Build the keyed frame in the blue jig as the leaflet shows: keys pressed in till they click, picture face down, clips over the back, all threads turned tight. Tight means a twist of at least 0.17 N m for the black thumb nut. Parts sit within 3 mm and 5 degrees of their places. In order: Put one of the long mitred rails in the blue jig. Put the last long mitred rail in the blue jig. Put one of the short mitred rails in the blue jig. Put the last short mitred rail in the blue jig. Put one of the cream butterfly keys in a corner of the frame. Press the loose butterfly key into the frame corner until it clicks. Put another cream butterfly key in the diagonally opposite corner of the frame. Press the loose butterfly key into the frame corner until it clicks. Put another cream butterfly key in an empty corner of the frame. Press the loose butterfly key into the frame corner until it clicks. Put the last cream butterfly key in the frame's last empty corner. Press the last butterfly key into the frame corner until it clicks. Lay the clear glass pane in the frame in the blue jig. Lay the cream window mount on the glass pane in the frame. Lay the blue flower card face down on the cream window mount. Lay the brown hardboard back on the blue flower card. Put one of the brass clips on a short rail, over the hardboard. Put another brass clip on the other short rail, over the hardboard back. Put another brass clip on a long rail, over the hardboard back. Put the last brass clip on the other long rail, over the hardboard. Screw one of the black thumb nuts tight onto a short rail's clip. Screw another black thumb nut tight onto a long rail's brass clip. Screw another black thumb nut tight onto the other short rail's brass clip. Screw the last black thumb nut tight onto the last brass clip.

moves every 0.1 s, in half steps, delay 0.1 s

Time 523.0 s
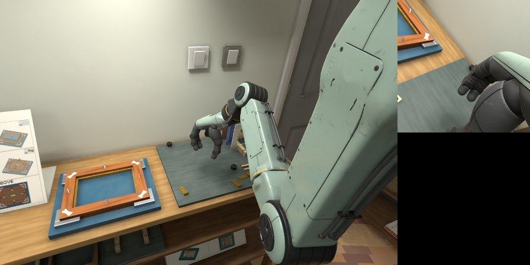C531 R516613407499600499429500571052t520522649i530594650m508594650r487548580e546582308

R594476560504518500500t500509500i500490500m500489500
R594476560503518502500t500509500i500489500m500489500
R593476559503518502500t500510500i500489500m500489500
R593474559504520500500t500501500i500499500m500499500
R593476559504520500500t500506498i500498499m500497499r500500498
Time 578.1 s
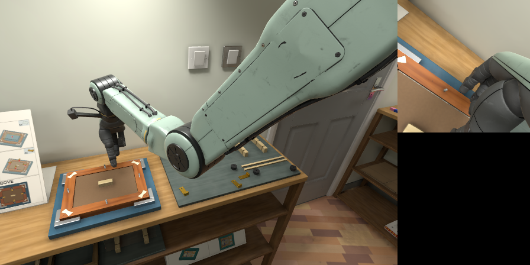C531 R433624401514593466466537586064t519502651i526615651m507555612r487548580e503564339

Rt500485497i493510497m501497482
Rm500499493
Ri499501500m500500496
R503498502t500503501i500498501
R522498511502506501500t500507501i500495501
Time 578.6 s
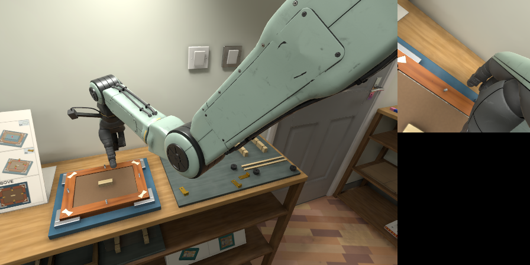C531 R433624401514593466466537586082t519487648i520624649m508552591r487548580e503564339

R545498523503512502500t500509501i500493501
R576498540508520502500t500510500i500491501
R599496553510526504500t500510500i500491500
R612498559511530502500t500510500i500490500
R614496563513530501500t500510500i500490500
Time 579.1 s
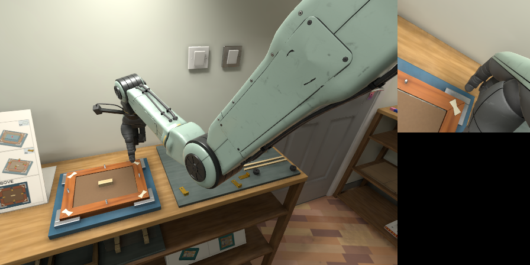C531 R451623411506595470480531593060t520502649i520611650m508552590r487548580e512569337

R612496562513530501500t500509495i500490496
R613496560513530498500t500510488i500490490
R615496561513530498500t501510485i501491486
R615498561513530498500i501494489
R614496563514532497500t502505491i502496492
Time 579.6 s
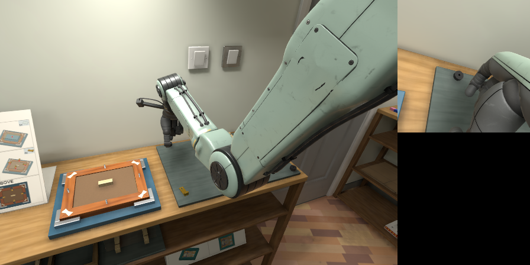C531 R482622429497598481508519598034t520519636i521593637m508552590r487548580e525574336

R612498562515532495500i501497494
R611496561515530495500
R611498561513530494500t501500499
R606504560511530493500
R599516556511526493500t499500500
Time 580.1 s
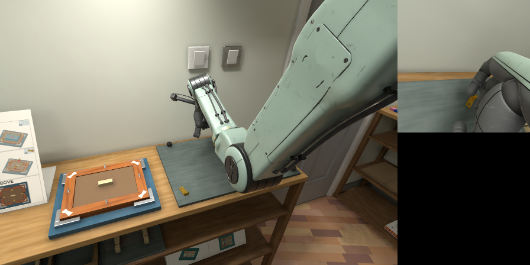C531 R513621446497600494537507593029t523523629i522589630m508552590r487548580e533574338

R581538545510520495500t499500500
R557556533507514497500
R532558520504510498500
R517548510
R507528504
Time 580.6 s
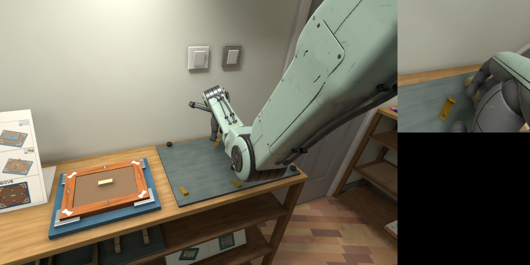C531 R530633456499600499551501586029t522523629i522589630m508552590r487548580e537572344

hold
R498500499501500498500
hold
hold
R497514512
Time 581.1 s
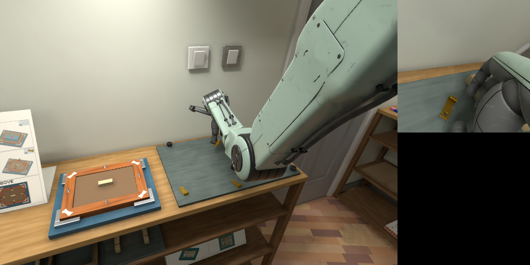C531 R530635456500600500551500586029t522523629i522589630m508552590r487548580e537572344

R496526521
R497532520
R498534511
R501532503502498501500
R500526500
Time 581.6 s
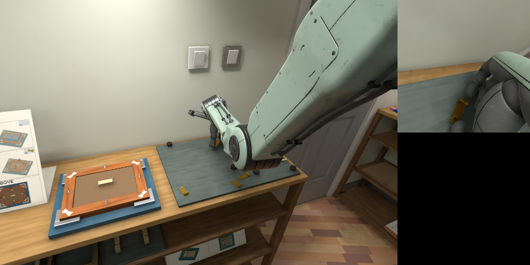C531 R530643460500600499550501586029t522523629i522589630m508552590r487548580e536569349

R499514497
R500504500
hold
Ri500500501
Rt500501500i500499501
Rt500504500i500496501
Ri500495500
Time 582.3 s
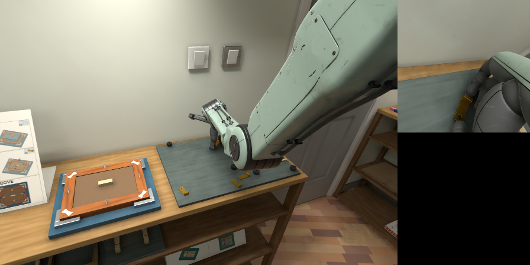C531 R530646460500600500550500587028t522524629i522589630m508552590r487548580e536569349

Rt500505500i500495500
Rt500504500i500495500
Rt500499500i500499500
Rt500501499i500498499m500500499r500500499
Rt501503498i501496498m500500496r500500496
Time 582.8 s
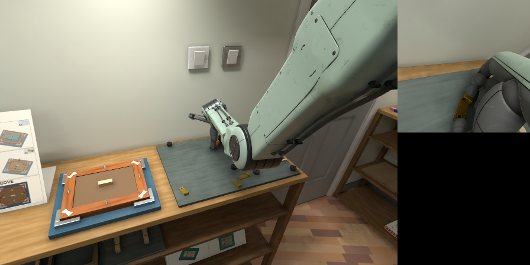C531 R530646460500600500550500587022t522527629i523584630m508552590r487548580e536569349

R500498500t501505498i501495498
R500486500m500500496r500500496
R500472500t500506498i500494499m500500496r500500497
R500466500m500500496r500500497
R500468500i501494499m500500496r500501497
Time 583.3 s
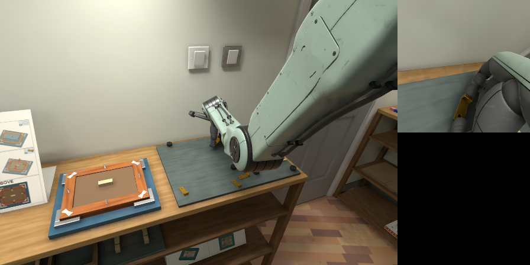C531 R530642460500600500550500587021t522528629i523583630m508552583r487549574e536570348

R500480500
Rm500500496r500501497
hold
Rm500501497r500501497
R497500498500498500500
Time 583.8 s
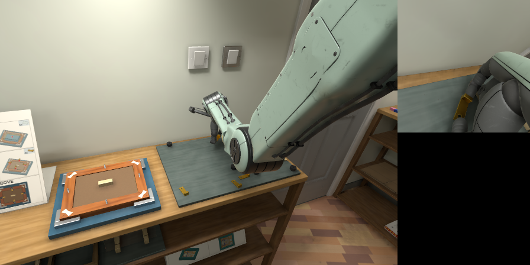C531 R530638460500600500550500587021t522528629i523583630m508552578r487550570e536570348

R486498489500488500500
R472496476500474500500m500501499r500501499
R456494464500460500500
R446494455500452500500
R440492452500448500500
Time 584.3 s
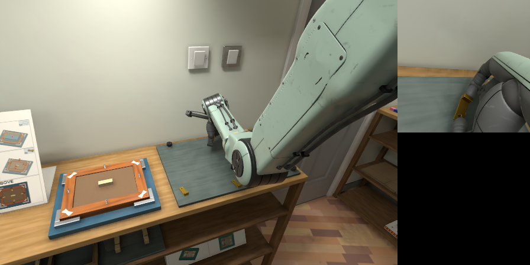C531 R523638454500600500528500596022t522528629i523583630m508554576r487551568e537573341

R440494452498446499500
R439494454497446501500
R439494454499446502500
R439492454499446502500
R440492452499446502500
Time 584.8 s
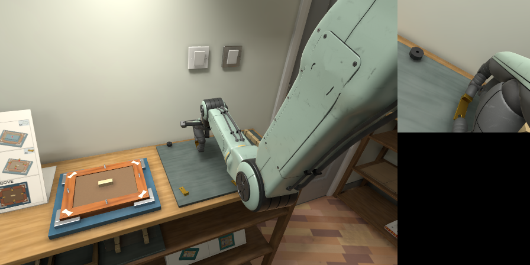C531 R506636441501600500478500598022t522528629i523583630m508554576r487551567e539578330

R442492453499444502500
R440494452497444501500
R439494454497446501500
R439494454497446501500
R440494452497446501500
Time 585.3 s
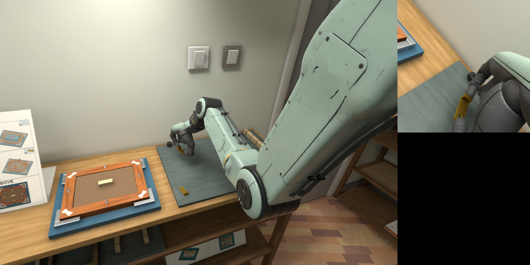C531 R490634427502600500433501574022t522528629i523583630m508554576r487551567e538579326

R440494452497446501500
R440494452497446501500
R440492452497446501500
R439492454497446501500
R439492454497446501500
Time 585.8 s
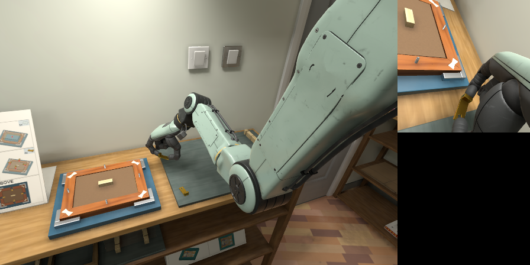C531 R472632413502600501404502526022t522528629i523583630m508554576r487551567e534577330

R440492452497446501500
R439494451499446502500
R439498451499446502500
R442502453498450499500
R452508464498462499500
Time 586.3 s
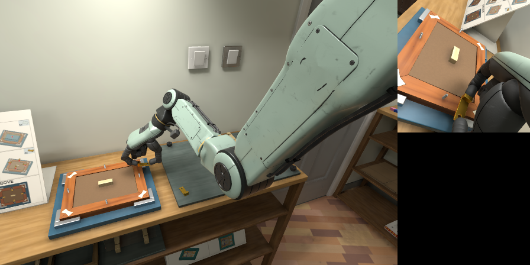C531 R457631401502600502402502481022t522528629i523583630m508554576r487551567e527574335

R465512474498478499500
R483510485497490501500
R496502495
hold
hold
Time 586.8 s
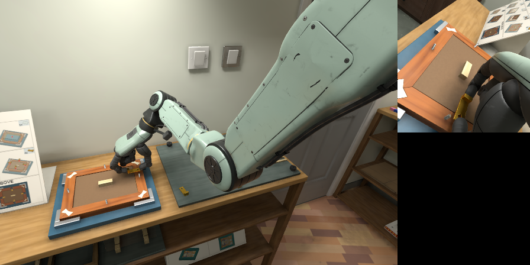C531 R451633396502600501406502466022t522528629i523583630m508554576r487551567e522572338

R505502491
R509504485
R508508486
R504510493
R501510498
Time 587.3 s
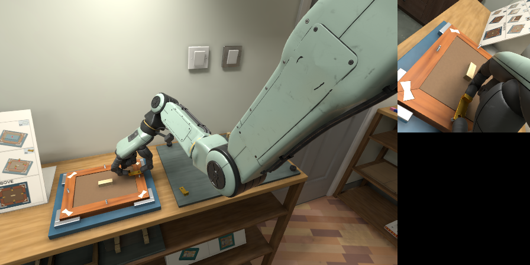C531 R452634394502600501406502466022t522528629i523583630m508554576r487551567e524573336

R500508500
R500504500501498498500
hold
R500500500500500500500
hold
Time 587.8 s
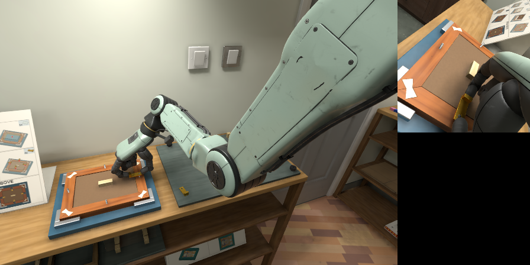C531 R452635394503600501406503466022t522528629i523583630m508554576r487551567e524573336

hold
R500510500
R501518498
R501514498
hold
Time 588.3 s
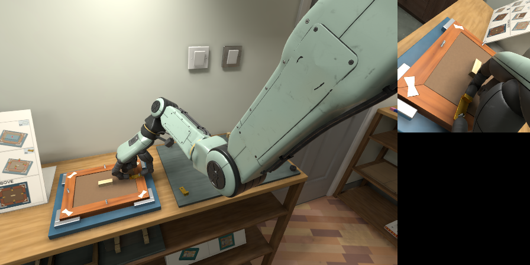C531 R453638393503600501406503466022t522528629i523583630m508554576r487551567e524573336

hold
Rt501504498i500496499
Rt500502500i500498500
Rt500499500i500501500
hold
Rt500499500i500501500
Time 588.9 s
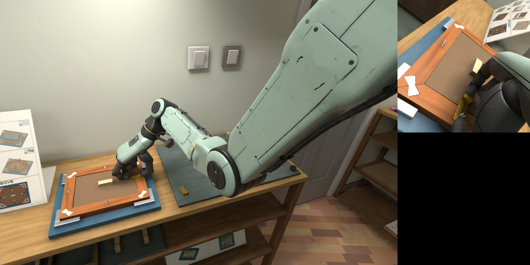C531 R453638393502600501406503466023t522527630i523583630m508554576r487551567e524573336

Rt500499500i500501500
Rt500497500i500504500
Rt499496500i499506500
hold
Ri500504500
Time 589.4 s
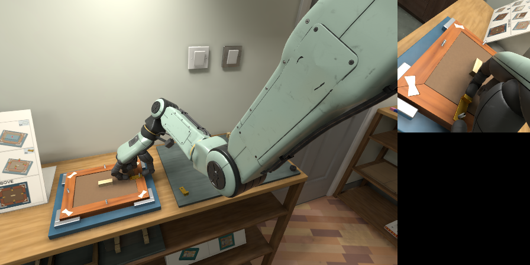C531 R453638393502600501406503466029t522523629i522589630m508554576r487551567e524573336

R500498500i500502500
R500480500
R502458501500502500500i500499500m500499504r500499503
R518440502500508500500m500498508r500497507
R539438501500516500500t501501499m500498509r500497508
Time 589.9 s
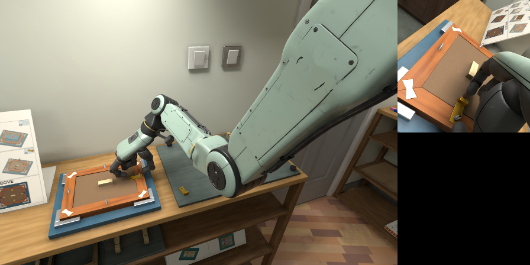C531 R453633394502600501406503466031t521522629i522591630m508554577r487551568e524574335

R576460502500530500500m500500507r500499507
R607486505499542502500m500500505r500500505
R622500504499548502500m500500504
R624502503498550499500r500500502
R624502503498550499500
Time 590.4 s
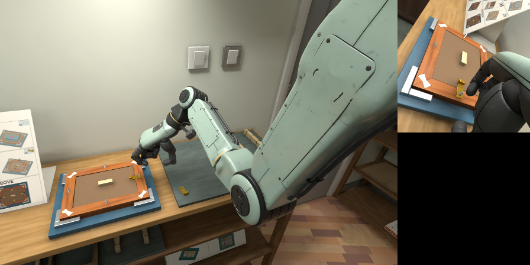C531 R474624394501600501400501496029t522523629i522590630m508552588r487548579e537580322

R624502503500550500500
R624504503500550500500
R624502503499550497500
R626502505499550497500
R625502506501550498500
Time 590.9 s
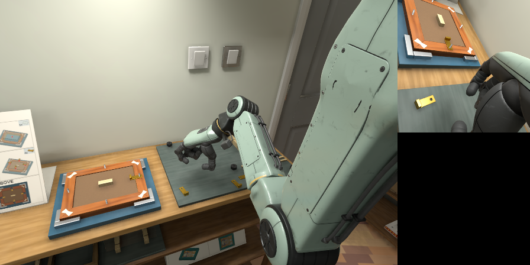C531 R508624395500600500409500542029t522523629i522590630m508552589r487549580e546583304

R623504505501548498500
R618510502499546497500
R599528502499538497500
R579546501499528497500
R553550502499518497500
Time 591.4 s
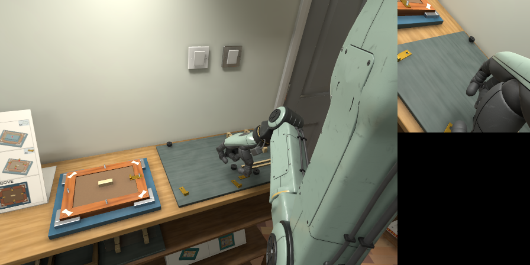C531 R539627397499600500435499576029t522523629i522590630m508552589r487549580e545582294

R531542500501510498500
R514526499
hold
R500500500499500497500
hold
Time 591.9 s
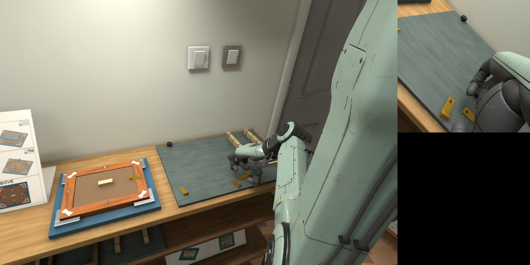C531 R547635397499600500442499581029t522523629i522590630m508552589r487549580e544582293

hold
R489514503500502500500
R479526504500506500500
R482532503
R489534503
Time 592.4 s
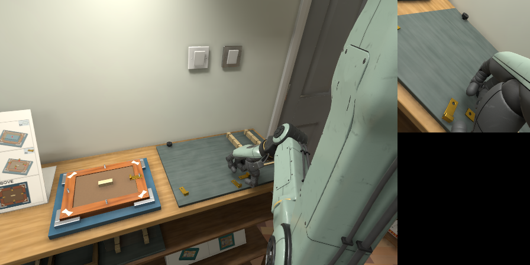C531 R545639397500600500444500583029t522523629i522590630m508552589r487549580e544582292

R496534502
R500528500
R500516500
hold
hold
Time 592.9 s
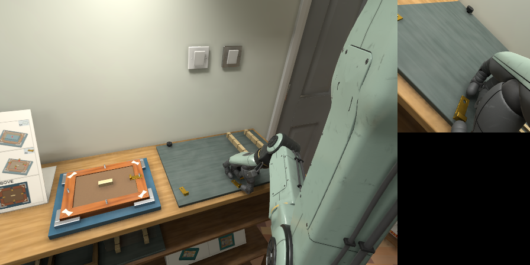C531 R544646398500600500444500583028t522523629i522589629m508552589r487549580e545582292

Rt500501500i500499501
Rt500504500i500495501
Rt500505500
Rt500505500i500496501
Ri501496500
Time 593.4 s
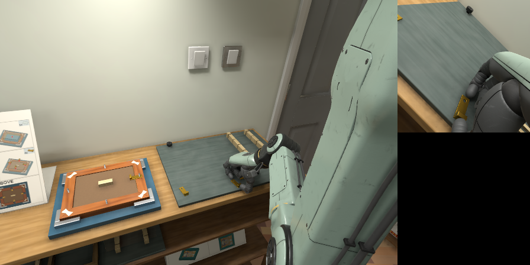C531 R544646398500600500444500583022t522527629i522585630m508552589r487549580e544582292

Rt500499500i500500501
Rt500499500i500498500m500500499r500500499
Rt500502499i500496499m500500497r500500497
R501500498t500504498i500495498m500500496r500500496
R501488498i501495499m500500496
R500472500t500505499i501494498m500500496r500500497
